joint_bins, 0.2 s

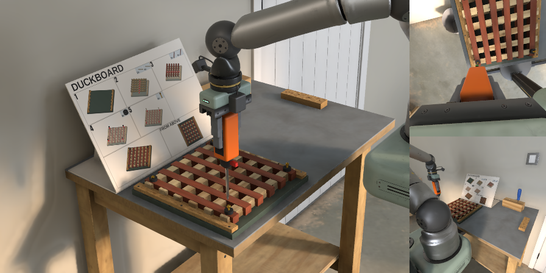R joints -100 45 -65 94 43 70 32, 329 454 230, 0 0 -100, -12 -99 0, 42. Torso joints 563. Base. Camera -463 1446 897, 58 -67 -46, -77 -64 -4

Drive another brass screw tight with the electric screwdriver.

128 128 128 129 128 127 128 74 128 128 128 128
